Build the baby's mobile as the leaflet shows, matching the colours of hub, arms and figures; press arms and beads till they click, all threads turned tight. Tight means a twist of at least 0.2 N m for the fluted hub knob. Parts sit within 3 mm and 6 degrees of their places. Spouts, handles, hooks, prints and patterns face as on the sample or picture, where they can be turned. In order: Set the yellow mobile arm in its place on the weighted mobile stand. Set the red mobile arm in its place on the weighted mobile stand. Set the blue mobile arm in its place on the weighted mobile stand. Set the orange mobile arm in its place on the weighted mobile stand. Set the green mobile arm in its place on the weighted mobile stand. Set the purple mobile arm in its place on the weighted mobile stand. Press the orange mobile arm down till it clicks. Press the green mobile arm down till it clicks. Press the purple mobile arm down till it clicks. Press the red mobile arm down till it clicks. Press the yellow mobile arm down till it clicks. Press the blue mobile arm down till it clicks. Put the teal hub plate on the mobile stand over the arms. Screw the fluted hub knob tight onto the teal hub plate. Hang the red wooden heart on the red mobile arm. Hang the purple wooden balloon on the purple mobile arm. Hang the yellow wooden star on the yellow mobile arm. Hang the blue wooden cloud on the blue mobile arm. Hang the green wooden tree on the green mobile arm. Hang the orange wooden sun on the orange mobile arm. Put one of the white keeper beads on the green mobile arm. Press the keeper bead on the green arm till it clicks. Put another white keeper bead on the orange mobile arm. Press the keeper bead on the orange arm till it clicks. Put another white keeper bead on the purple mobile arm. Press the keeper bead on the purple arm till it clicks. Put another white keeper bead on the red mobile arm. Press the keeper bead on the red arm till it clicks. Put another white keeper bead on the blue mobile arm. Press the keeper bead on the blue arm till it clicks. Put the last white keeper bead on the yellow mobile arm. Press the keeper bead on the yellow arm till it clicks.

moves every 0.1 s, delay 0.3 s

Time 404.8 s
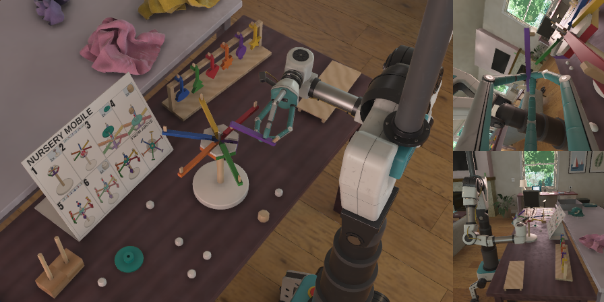C552 R527832517463500407504600499008t500490697i510504698m506508693e628844535

Rt501530487
R500500499
hold
Rt501530487i450486472
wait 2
R501498498498500495500
R501498499497500490500
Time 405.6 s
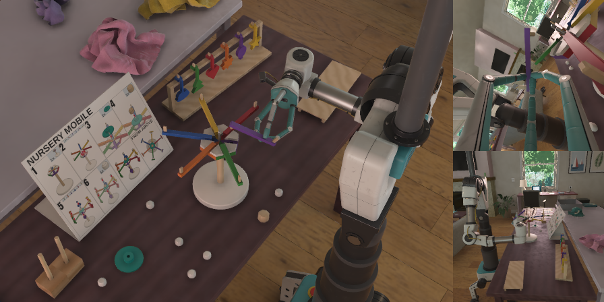C552 R527832517463500407504600499007t500490697i510504698m506508693e628844535

R502497499494501481500
R503497499492501474500t501529487i450486471
R503496498490501470500
R503496498490501470500
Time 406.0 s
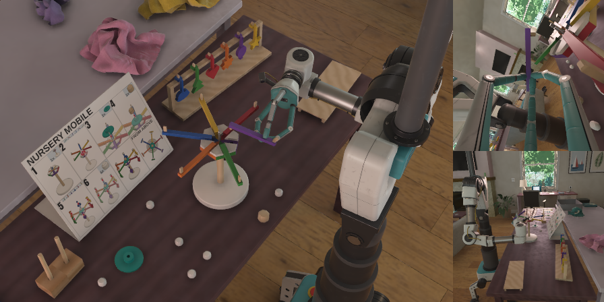C552 R527832517463500407509600497007t500490697i510504698m506508693e628843536

R502497499492501476500
R502497499494501483500
R501498499497500490500t501529488
Rt501529488
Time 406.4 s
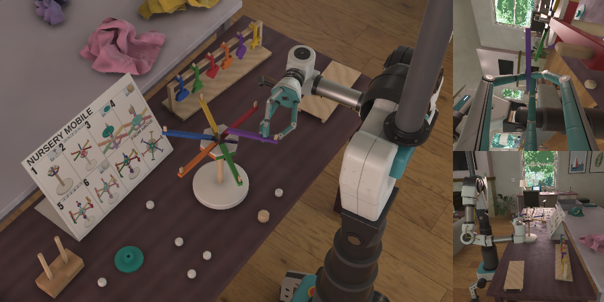C552 R528831517463502407539591487007t500490697i510505698m506508693e632841539

Rt501529488
Rt501529487
Rt501528487i449486470
Rt501528487
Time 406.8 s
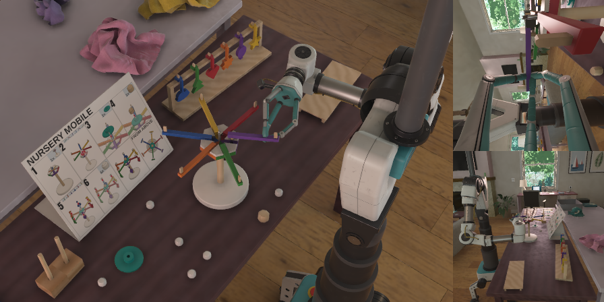C552 R529831517463503407553583482007t500490697i510505698m506508693e633839542

Rt501528488
Rt501528488
R500502498500500501500t501528488
R500507497501500502500t501528487
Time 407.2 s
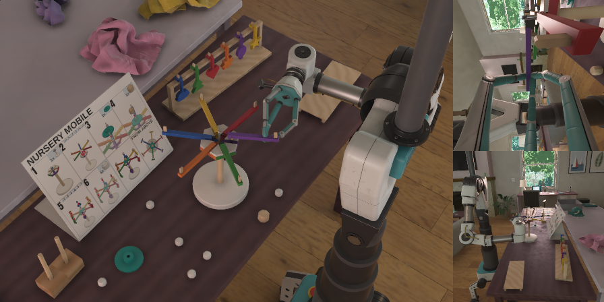C552 R529831518463504407553583482007t500490698i510505698m506508693e633839542

R500511497501500503500t501528488i449487470
R500511498t501528488
R500509499t501528488
R500507500t501532485i457476473
R500507499t501532485
